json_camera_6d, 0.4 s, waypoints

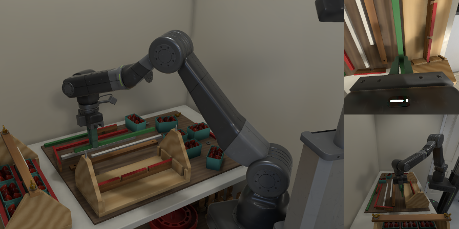R -277 103 1308, 5 95 31, 57 23 -79, 12. Base. Camera 834, 5 -89 -45
{"arm": {"position": [-0.277, 0.103, 1.308], "rotation": [0.820, -0.215, 0.530, 0.571, 0.233, -0.788], "gripper": 0.012}, "base": [0.000, 0.000, 0.000]}

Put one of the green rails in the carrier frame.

{"arm": {"position": [-0.243, 0.131, 1.269], "rotation": [0.816, -0.225, 0.532, 0.571, 0.174, -0.802], "gripper": 0.007}, "base": [0.000, 0.000, 0.000]}
